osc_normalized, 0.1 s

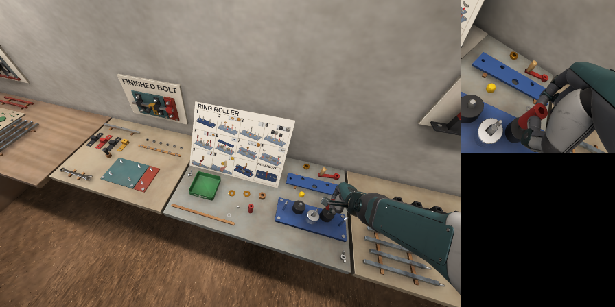R 408 394 153, -7 9 -99, 79 61 0, 7, tips 18 31 106, 18 61 108, 7 45 63. Base. Head 66 49. Camera -28 244 773, 27 60 -76, 91 -41 0

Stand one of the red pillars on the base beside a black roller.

[0.103, -0.078, 0.001, -0.005, -0.011, -0.060, 1.00, 0.000, 0.000, 0.000, 0.000, 0.000, 0.000, 0.000, 0.000, 0.000, 0.000, 0.000, 0.000, 0.000, 0.000]
